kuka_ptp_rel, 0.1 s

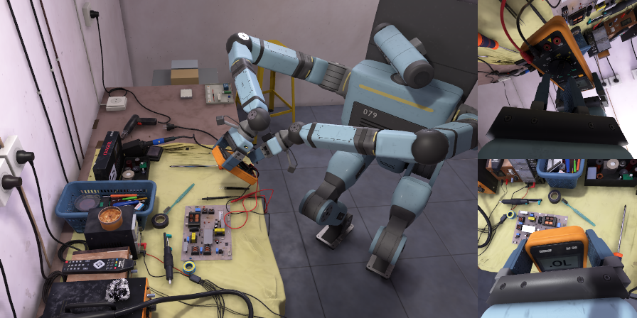R joints 119 45 -120 104 62 -76 -86, 690 -340 229, 61 -36 -71, -51 -86 0, 88. L joints 106 -8 -107 83 -130 40 -139, 596 -281 202, 60 -60 -53, 79 35 50, 26. Torso joints 95. Camera 1472 334 1065, -61 -47 -63, -63 78 2

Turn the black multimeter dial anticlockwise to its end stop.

R: PTP_REL {A1 -0.04, A2 -0.01, A3 -0.01, A4 -0.07, A5 0.01, A6 0.05, A7 -0.03}
R: GRIP(77.9)
L: PTP_REL {A1 -0.71, A2 -0.51, A3 -0.51, A4 -1.52, A5 0.17, A6 -1.29, A7 -0.95}
